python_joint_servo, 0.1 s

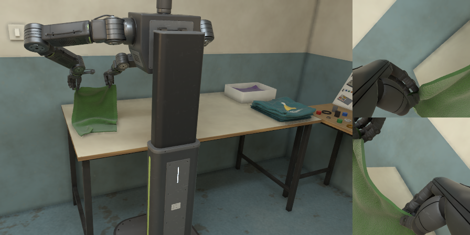R joints 60 4 -89 87 17 -69 67, 508 134 204, 15 0 -99, 90 41 14, 0, tips 14 28 104, 19 39 105, 4 39 106, -10 38 103, -23 40 92. L joints 75 71 -109 115 16 -43 85, 497 308 201, 15 1 -99, -99 -1 -15, 0, tips 14 -37 102, 19 -49 105, 3 -49 104, -10 -44 102, -23 -46 92. Torso joints 870. Base. Camera -1141 533 658, 83 -43 -36, -44 -90 6
right.servo_j([1.040, 0.078, -1.550, 1.520, 0.301, -1.199, 1.168])
right.gripper.move(0.000)
right.move_thumb(0.014, 0.028, 0.104)
right.move_index(0.019, 0.039, 0.105)
right.move_middle(0.004, 0.039, 0.106)
right.move_ring(-0.010, 0.038, 0.103)
right.move_little(-0.023, 0.040, 0.092)
left.servo_j([1.301, 1.243, -1.905, 2.005, 0.272, -0.754, 1.475])
left.gripper.move(0.000)
left.move_thumb(0.014, -0.037, 0.102)
left.move_index(0.019, -0.049, 0.105)
left.move_middle(0.003, -0.049, 0.104)
left.move_ring(-0.010, -0.044, 0.102)
left.move_little(-0.023, -0.046, 0.092)
torso.move(0.870)
base.move(0.000, 0.000, 0.000)

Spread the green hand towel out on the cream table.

right.servo_j([1.074, 0.128, -1.510, 1.672, 0.206, -1.370, 1.264])
right.move_thumb(0.015, 0.049, 0.096)
right.move_index(0.016, 0.027, 0.099)
right.move_middle(0.004, 0.033, 0.102)
right.move_ring(-0.010, 0.038, 0.102)
left.servo_j([1.333, 1.272, -1.843, 2.118, 0.223, -0.841, 1.502])
left.move_thumb(0.015, -0.048, 0.097)
left.move_index(0.017, -0.039, 0.101)
left.move_middle(0.003, -0.045, 0.102)
left.move_ring(-0.010, -0.045, 0.102)
left.move_little(-0.023, -0.047, 0.092)
